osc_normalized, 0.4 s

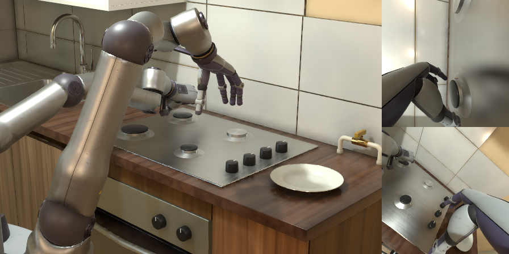R 538 -185 197, 0 0 -100, 100 0 0, 106, tips 16 -12 136, 28 115 137, 6 116 138, -18 116 134. L 860 205 36, 47 57 -67, -82 56 -11, 58, tips 17 4 137, 27 -106 138, 5 -37 98, -11 -30 88. Camera -714 -1162 654, 73 61 -31, 65 -76 0

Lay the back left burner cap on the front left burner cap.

[0.000, 0.000, 0.000, 0.000, 0.000, 0.000, -1.00, 0.000, 0.000, 0.000, 0.000, 0.000, 0.000, 0.000, 0.000, 0.000, 0.000, 0.000, 0.000, 0.000, -0.002, -0.059, 0.000, 0.000, 0.000, -0.11, 0.000, 0.000, 0.000, 0.000, 0.000, 0.000, 0.000, 0.000, 0.000, 0.000, 0.000, 0.000]
